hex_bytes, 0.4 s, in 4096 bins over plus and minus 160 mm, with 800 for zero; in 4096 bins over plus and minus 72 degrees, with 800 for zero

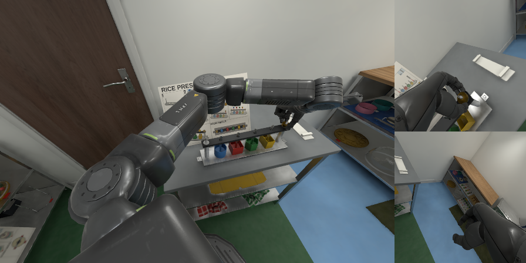R 568 197 -89, 0 100 0, 77 0 64, 12, tips 14 28 125, 15 66 126, 6 43 74, -10 41 66, -22 39 60. L 347 395 421, 0 100 0, -10 0 -100, 24, tips 15 -27 125, 24 -66 126, 7 -66 126, -10 -40 66, -21 -39 60. Base. Head 50 41. Camera 520, -6 70 71, 100 8 0

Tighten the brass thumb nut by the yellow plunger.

7FC801802800800800E108008008008008008008008008008008008008008008008068017FF802801A44F4581B6E778A7E98AE7C07FC8A27B48018017C58018007DD800800800800800
